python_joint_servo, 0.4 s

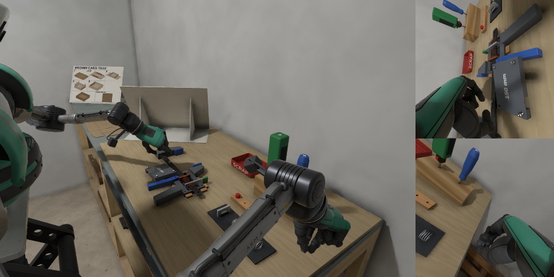R joints 34 66 -18 93 63 -67 11, 546 -440 123, 0 1 -100, 100 0 0, 0, tips 15 41 124, 23 50 125, 6 50 125, -10 41 61, -21 40 54. L joints 37 54 -45 127 32 -69 1, 480 168 77, 34 34 -88, -67 74 3, 9, tips 17 -30 106, 18 -64 108, 6 -44 74, -10 -40 66, -22 -39 59. Torso joints 280. Base. Camera 188 -630 508, 50 77 -40, 84 -54 0
right.servo_j([0.589, 1.155, -0.312, 1.622, 1.103, -1.167, 0.185])
right.gripper.move(0.000)
right.move_thumb(0.015, 0.041, 0.124)
right.move_index(0.023, 0.050, 0.125)
right.move_middle(0.006, 0.050, 0.125)
right.move_ring(-0.010, 0.041, 0.061)
right.move_little(-0.021, 0.040, 0.054)
left.servo_j([0.645, 0.936, -0.778, 2.210, 0.555, -1.212, 0.015])
left.gripper.move(0.009)
left.move_thumb(0.017, -0.030, 0.106)
left.move_index(0.018, -0.064, 0.108)
left.move_middle(0.006, -0.044, 0.074)
left.move_ring(-0.010, -0.040, 0.066)
left.move_little(-0.022, -0.039, 0.059)
torso.move(0.280)
base.move(0.000, 0.000, 0.000)

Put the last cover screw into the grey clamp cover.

right.move_thumb(0.015, 0.044, 0.124)
right.move_index(0.023, 0.048, 0.125)
right.move_middle(0.006, 0.049, 0.124)
left.servo_j([0.758, 0.882, -0.725, 1.967, 1.016, -1.201, -0.246])
left.gripper.move(0.004)
left.move_thumb(0.018, -0.031, 0.106)
left.move_index(0.018, -0.062, 0.108)
left.move_middle(0.006, -0.043, 0.075)
left.move_ring(-0.010, -0.040, 0.067)
left.move_little(-0.022, -0.039, 0.060)
